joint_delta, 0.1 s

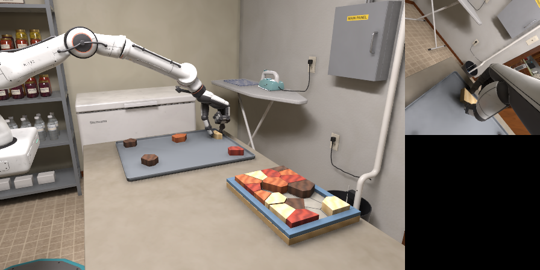R joints -5 62 53 -19 32 -10, 912 69 877, 3 -18 -98, 98 19 0, 17, tips 21 40 176, 23 93 178, 8 62 106, -14 57 94, -30 55 85. Torso joints 554. Base. Camera 389 -1089 1283, 35 88 -32, 93 -37 -2

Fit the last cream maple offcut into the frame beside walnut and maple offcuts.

R500502500501497502499t500500500i499500500m501500500r500500500l500500500 B500500500
